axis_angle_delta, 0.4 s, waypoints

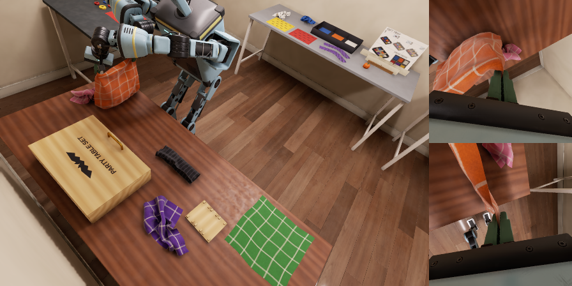R 408 -61 263, 8 -37 -93, -5 -93 37, 2. L 614 -59 270, 5 -37 -93, 72 -63 29, 2. Base. Camera 1080 888 1005, -58 -29 -76, -63 76 19

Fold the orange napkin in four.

right position: 0.0 3.5 -1.4; rotation: -0.97 0.24 0.09 0.7; gripper: 0.4
left position: 0.0 3.5 -1.5; rotation: 0.24 0.34 0.91 6.0; gripper: 0.0
base: 0.0 0.1 0.0
